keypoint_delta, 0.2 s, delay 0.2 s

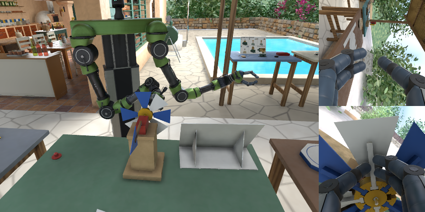R -37 466 957, -15 -5 -99, -71 -69 14, 2, tips 0 -10 144, 12 10 146, -12 10 146. L 672 464 1349, 90 6 -44, 4 -100 -7, 17, tips 0 18 145, 12 -17 147, -12 -16 146. Base. Camera 797, -1 44 90, 100 2 0

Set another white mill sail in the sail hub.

R500501501504503499495495501t500496501i500504500m500504500 L500500500500496500500505500t500500500i500500500m500500500 B500500500
